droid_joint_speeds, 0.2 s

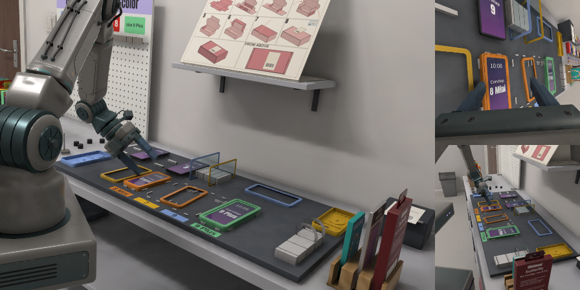R joints -48 39 18 117 -70 67 85, 400 293 836, 61 -46 -65, 28 -64 72, 80. Torso joints 454. Base. Camera 16 -801 1223, 48 84 -26, 88 -47 9

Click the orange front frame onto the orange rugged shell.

[0.00, 0.00, 0.00, 0.00, 0.00, 0.00, 0.00, 0.27, 0.000, 0.000, 0.000, 0.00]
